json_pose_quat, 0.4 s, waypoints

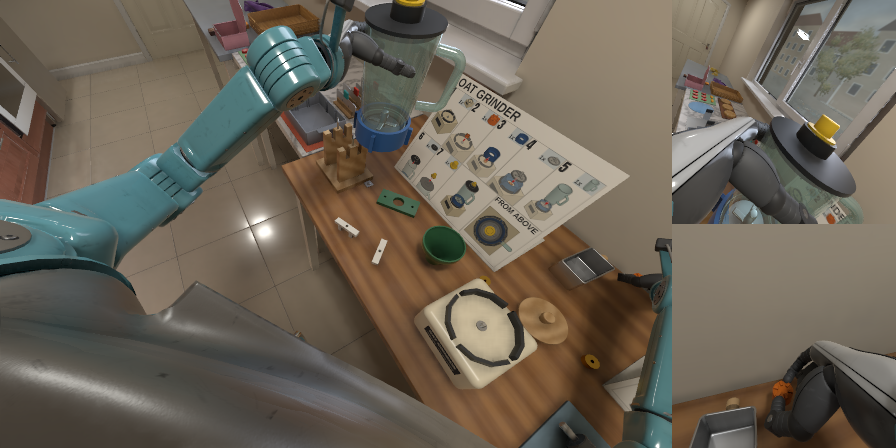R 608 -468 60, 54 14 -83, 26 -97 1, 12, tips 17 27 107, 17 65 108, 6 44 63. L 592 155 401, 63 -73 -28, -76 -65 0, 96, tips 13 14 122, 20 -110 121, 2 -109 125. Base. Camera 125 32 592, 50 25 -83, 45 -90 0
{"right": {"position": [0.608, -0.468, 0.060], "rotation": [0.034, -0.949, -0.126, -0.288], "gripper": 0.012, "thumb": [0.017, 0.027, 0.107], "index": [0.017, 0.065, 0.108], "middle": [0.006, 0.044, 0.063]}, "left": {"position": [0.592, 0.155, 0.401], "rotation": [0.249, 0.726, -0.334, 0.547], "gripper": 0.096, "thumb": [0.013, 0.014, 0.122], "index": [0.020, -0.110, 0.121], "middle": [0.002, -0.109, 0.125]}, "base": [0.000, 0.000, 0.000]}

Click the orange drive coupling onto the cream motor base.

{"right": {"position": [0.562, -0.356, 0.140], "rotation": [0.078, -0.921, -0.259, -0.281], "gripper": 0.000, "thumb": [0.018, 0.042, 0.100], "index": [0.021, 0.049, 0.100]}, "left": {"position": [0.590, 0.156, 0.403], "rotation": [0.250, 0.725, -0.333, 0.549], "gripper": 0.093, "thumb": [0.016, -0.014, 0.125], "index": [0.020, -0.076, 0.126], "middle": [0.005, -0.083, 0.127]}}
